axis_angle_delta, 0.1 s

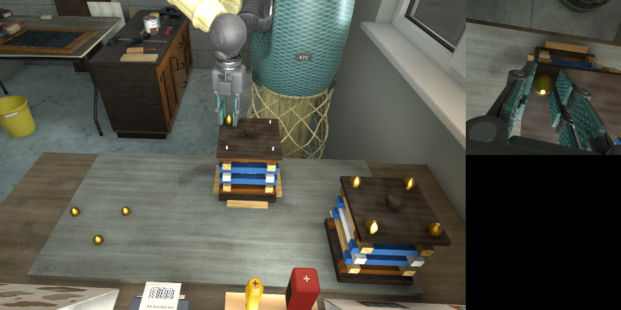R 576 -235 1049, 0 0 -100, 8 100 0, 30. Base. Camera 1261 -151 1514, -74 -8 -67, -11 99 0

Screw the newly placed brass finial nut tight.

position: 0.0 0.1 0.0; rotation: 0.00 0.00 1.00 23.7
base: 0.0 0.0 0.0
